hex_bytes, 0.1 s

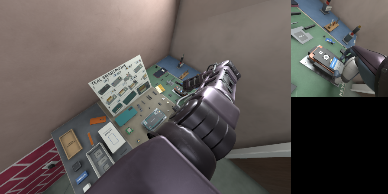R 326 675 496, -8 100 1, 72 5 69, 23, tips 13 14 91, 14 63 92, 6 37 57, -8 35 51, -18 34 46. Base. Camera 708, 0 84 55, 100 0 0

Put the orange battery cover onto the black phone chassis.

8017FC7F0800800800B6E8008008008008008008008008008007FF811800800800800800800
